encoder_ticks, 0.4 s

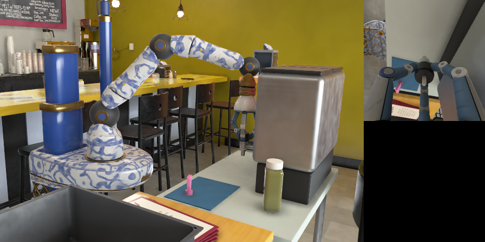R joints -30 34 -11 74 2 73 39, 553 199 898, 1 -7 -100, 95 -31 3, 33, tips 0 -25 146, 21 12 146, -21 12 146. Torso joints 393. Base. Camera 962 -1025 1215, -47 86 -21, 87 49 2
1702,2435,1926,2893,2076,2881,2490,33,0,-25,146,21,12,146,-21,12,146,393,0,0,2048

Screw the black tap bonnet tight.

1667,2459,1855,2864,2129,2914,2834,18,0,-12,141,6,4,139,-7,4,139,393,0,0,2048
